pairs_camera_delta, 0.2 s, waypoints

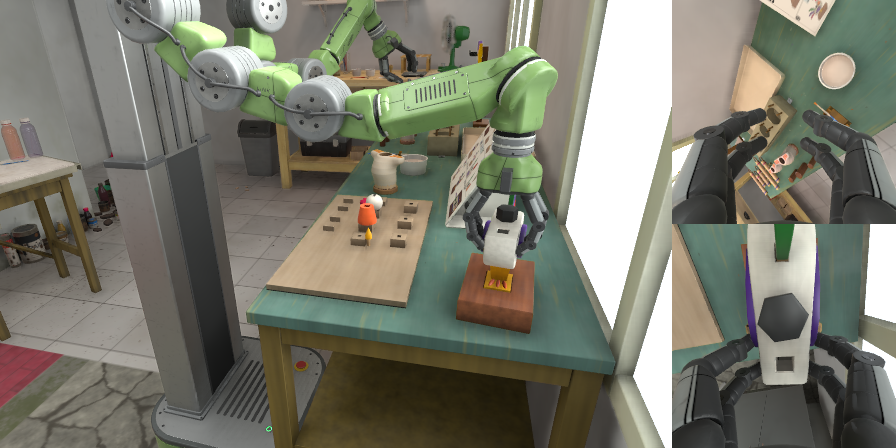R 273 27 739, 5 91 41, 90 14 -40, 59, tips 19 -37 146, 18 38 146, -18 30 146, -18 -29 145. L 225 -494 1472, 58 66 47, -77 64 5, 40, tips 18 28 146, 18 -28 147, -18 -28 146, -18 28 146. Base. Camera 490, -4 -91 -41

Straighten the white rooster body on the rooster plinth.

R: position x=+0 y=+8 z=+4 rotation rx=-0.1 ry=-0.2 rz=+0.1 grip=-15 thumb thumb_x=+0 thumb_y=+38 thumb_z=-14 index index_x=+0 index_y=-53 index_z=-24 middle middle_x=+0 middle_y=-47 middle_z=-25 ring ring_x=+0 ring_y=+45 ring_z=-23 | L: position x=+0 y=+0 z=+0 grip=+1 thumb thumb_x=+0 thumb_y=+0 thumb_z=+0 index index_x=+0 index_y=-1 index_z=+0 middle middle_x=+0 middle_y=+0 middle_z=+0 ring ring_x=+0 ring_y=+0 ring_z=+0 | base forward=+0 left=+0 turn_left=+0.0
